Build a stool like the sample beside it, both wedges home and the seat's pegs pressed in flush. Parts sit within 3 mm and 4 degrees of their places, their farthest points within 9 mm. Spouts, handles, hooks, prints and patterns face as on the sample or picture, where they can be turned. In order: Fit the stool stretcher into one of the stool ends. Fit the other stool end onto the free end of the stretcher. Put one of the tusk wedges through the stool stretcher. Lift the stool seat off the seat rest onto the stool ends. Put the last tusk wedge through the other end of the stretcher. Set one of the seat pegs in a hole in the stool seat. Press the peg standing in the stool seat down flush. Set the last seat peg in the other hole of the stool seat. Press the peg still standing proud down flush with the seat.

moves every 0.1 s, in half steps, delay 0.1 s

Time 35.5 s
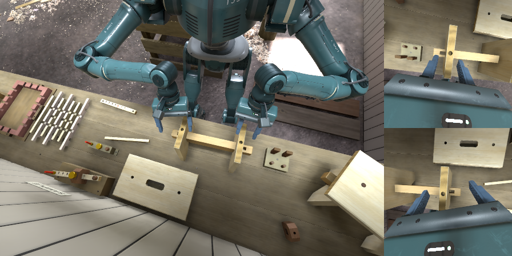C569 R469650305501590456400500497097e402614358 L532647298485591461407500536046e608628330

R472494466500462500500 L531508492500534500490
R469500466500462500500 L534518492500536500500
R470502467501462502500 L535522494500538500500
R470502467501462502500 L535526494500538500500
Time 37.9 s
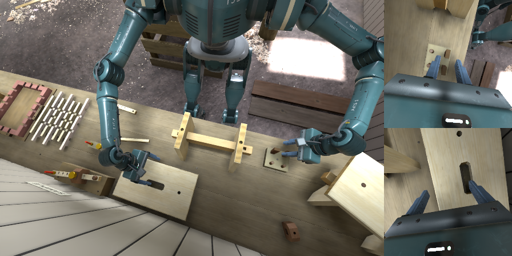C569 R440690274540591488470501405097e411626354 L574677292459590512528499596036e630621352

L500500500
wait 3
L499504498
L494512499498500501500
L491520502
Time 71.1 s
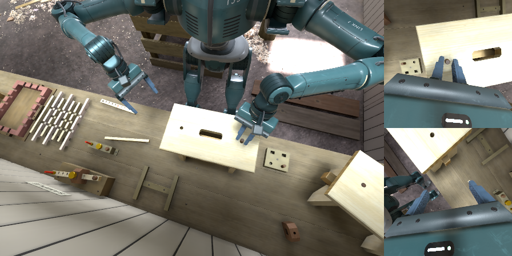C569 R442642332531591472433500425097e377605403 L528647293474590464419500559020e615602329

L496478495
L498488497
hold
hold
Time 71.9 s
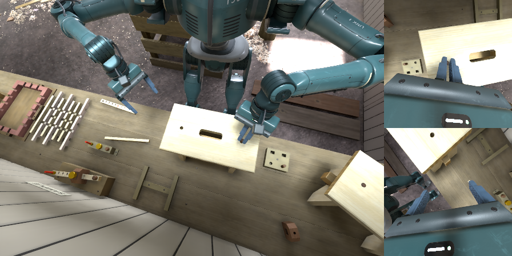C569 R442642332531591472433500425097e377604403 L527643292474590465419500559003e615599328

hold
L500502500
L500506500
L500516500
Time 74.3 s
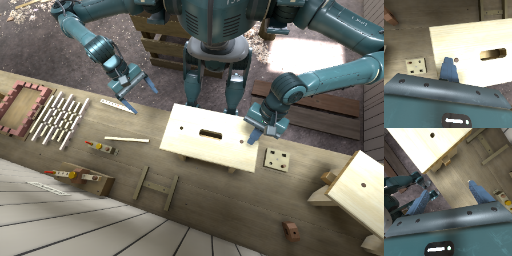C569 R442642332532591472433500425097e377605403 L537645291474589462418500557000e622601335

L590514477502490499500
L578544481502492499500
L566568485502494499500
L559586486502494499500
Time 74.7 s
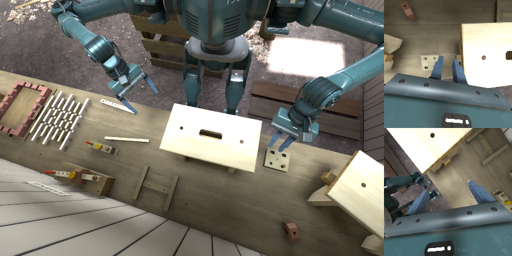C569 R442642332532591472433500425097e377604403 L556648286477589462414500551027e631601348

L555592487
L555596487500496500500
L553594488500494500500
L552590489502494499500
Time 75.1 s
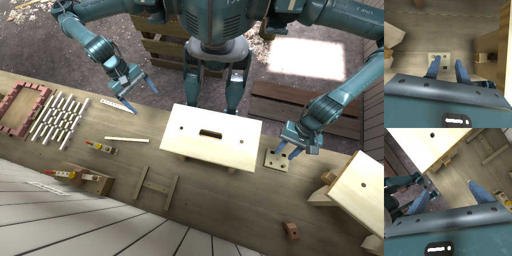C569 R442642332531591472433500425097e377604403 L568667283479590462412500548036e635604354

L544580489502496499500
L534560492
L521538494500498500500
L510518497
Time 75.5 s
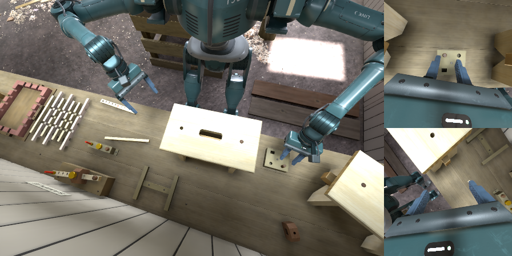C569 R442642331531591472433500425097e377604403 L578684281480590462411499545036e634607354

hold
hold
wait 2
L500502500
L500504497e497496492
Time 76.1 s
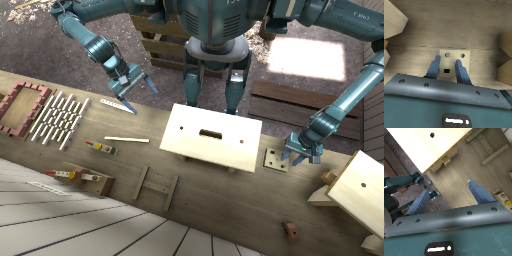C569 R442642332531591472433500425097e377604403 L579686280480590462411500545036e634607354

L498512494
L496518491
L494528489500498500500
L494532485
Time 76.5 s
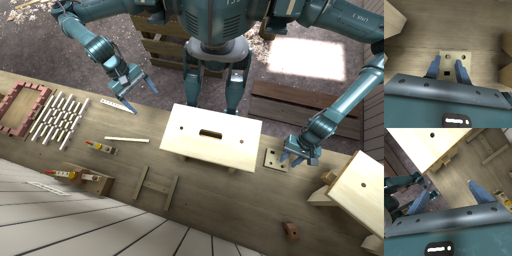C569 R442642332531591472433500425097e377605403 L579690279480590462410499544036e633607352

L493528488
L494520492
R500500500 L498510497
hold
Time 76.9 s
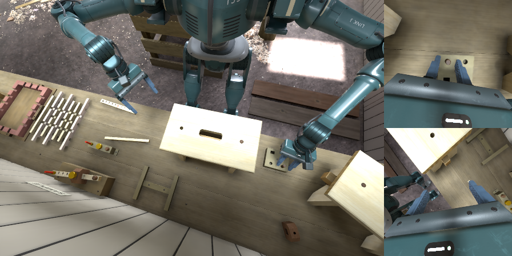C569 R442642331531591472433500425097e377605403 L577695276481590462410499544036e631610348

hold
L500500500500500500464
hold
hold
hold
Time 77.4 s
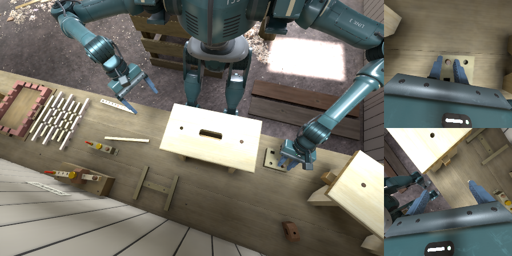C569 R442642331531591472433500425097e377605403 L577695276481590462410500544023e631610348

hold
hold
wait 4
L500498500
L500492500
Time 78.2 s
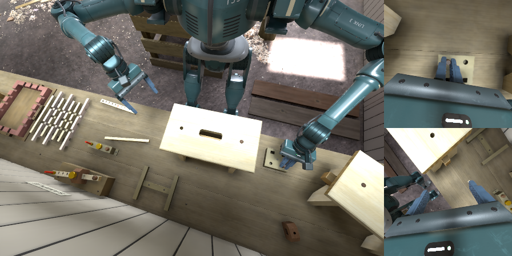C569 R442642331531591472433500425097e377605403 L577695276481590462410500544010e631610348

L497472500
L492448503
L479426506500502500500
L467410510
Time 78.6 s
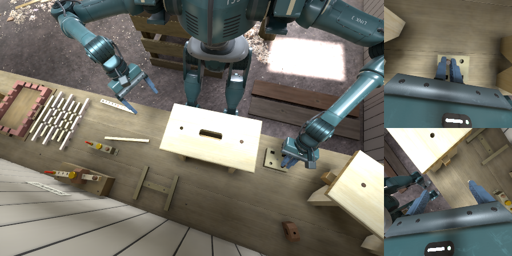C569 R442642331531591472433500425097e377605403 L576687277481590461410500544010e632608350

L457402512500502500500
L449402515500502500500
L445404516500502500500
L443404517500504500500e489480478
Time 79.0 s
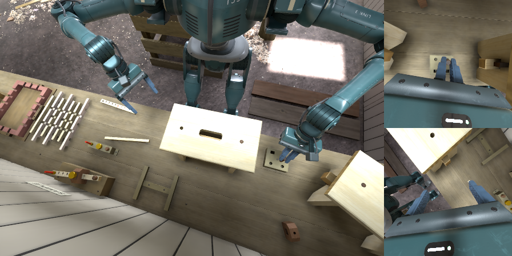C569 R442642331531591472433500425097e377605403 L566666280480590461411500545010e633605351

L445404516e484476472
L442406516
L436414518501504502500
L430426520
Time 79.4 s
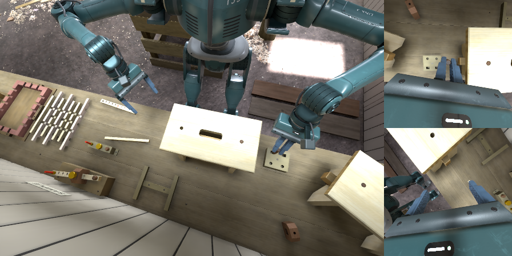C569 R442642331531591472433500425097e377605403 L554645284480590462412500547010e630600345

L418450524500504500500
L406476528500504500500
L398494531500506500500e432486436
L392502533500506500500
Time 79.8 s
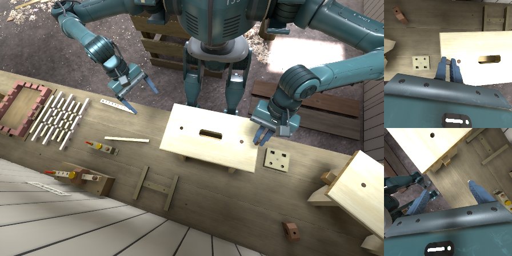C569 R442642331531591472433500425097e377605403 L535636289478590463413499550010e620597334

L390506533500506500500
L390506533500506500500
L392504533
L391504534500504503500
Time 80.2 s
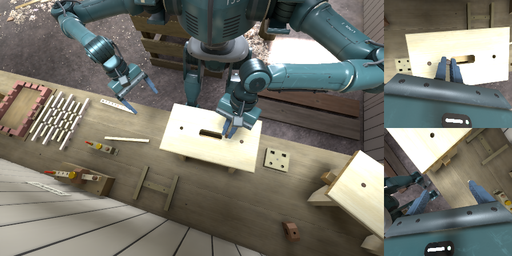C569 R442642331531591472433500425097e377605403 L511637297477590464416500554010e602596320

L392506533500506503500e396492468
L394510532500506500500
L398514531500506500500
L409518528
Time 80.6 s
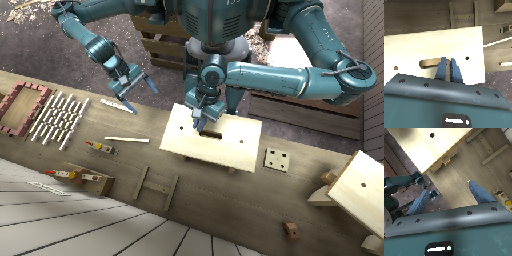C569 R442642331531591472433500425097e377605403 L488639304476590465418500557010e578594312

L431516521498504501500
L458510514
L480506507
L492502503
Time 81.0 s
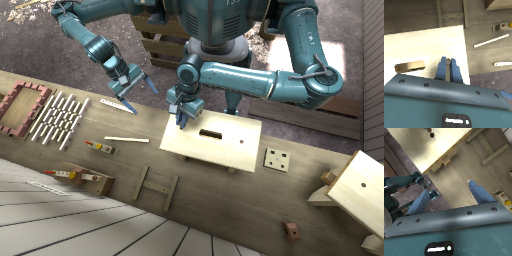C569 R442642331531591472433500425097e377605403 L475642308475590465419500558010e563596311

hold
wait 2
L500502500
L499504498
L499506498
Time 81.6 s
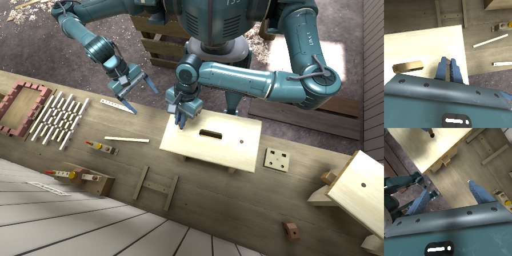C569 R442642331531591472433500425097e377605403 L474642308474590465419500558010e562596311

L499510498503500500500
L500512500
L500512500
L500510500
